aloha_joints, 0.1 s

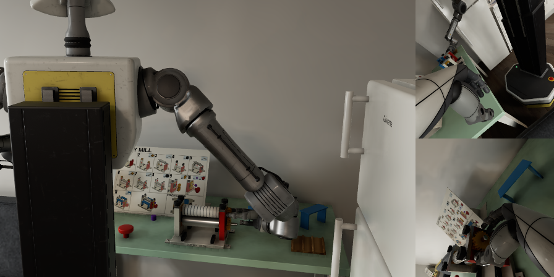R joints -19 43 7 78 139 -57 -4, 397 -444 105, 27 96 0, 92 -25 -30, 56, tips 13 15 134, 26 87 135, 7 86 135, -11 44 71. L joints 14 59 -35 120 89 -74 -68, 402 267 133, 0 0 -100, 34 94 0, 36, tips 14 -25 134, 26 -77 136, 6 -77 135, -11 -43 71. Torso joints 924. Base. Camera -1052 -299 707, 98 -3 -21, -3 -100 1
[0.241, 1.026, -0.611, 2.097, 1.550, -1.288, -1.183, 0.34, 0.014, -0.025, 0.134, 0.026, -0.077, 0.136, 0.006, -0.077, 0.135, -0.011, -0.043, 0.071, -0.324, 0.746, 0.115, 1.367, 2.425, -0.993, -0.075, 0.54, 0.013, 0.015, 0.134, 0.026, 0.087, 0.135, 0.007, 0.086, 0.135, -0.011, 0.044, 0.071, 0.924, 0.000, 0.000, 0.000]

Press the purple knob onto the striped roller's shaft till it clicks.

[0.241, 1.026, -0.611, 2.097, 1.550, -1.288, -1.183, 0.34, 0.015, -0.025, 0.134, 0.026, -0.077, 0.136, 0.006, -0.077, 0.135, -0.011, -0.044, 0.070, -0.320, 0.749, 0.123, 1.349, 2.426, -1.011, -0.077, 0.54, 0.013, 0.015, 0.134, 0.026, 0.087, 0.135, 0.007, 0.086, 0.135, -0.011, 0.044, 0.071, 0.924, 0.000, 0.000, 0.000]
